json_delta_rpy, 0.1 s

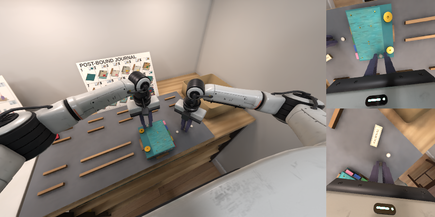R 406 -250 27, 0 0 -100, -83 -56 0, 13. L 478 -65 56, 0 0 -100, -5 100 0, 24. Base. Camera 145 -28 526, 64 -24 -73, -35 -94 0

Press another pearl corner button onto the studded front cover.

{"right": {"position": {"x": 0.2, "y": 0.4, "z": 5.0}, "grip": 0.05}, "left": {"position": {"x": 0.4, "y": 0.9, "z": 5.5}}}
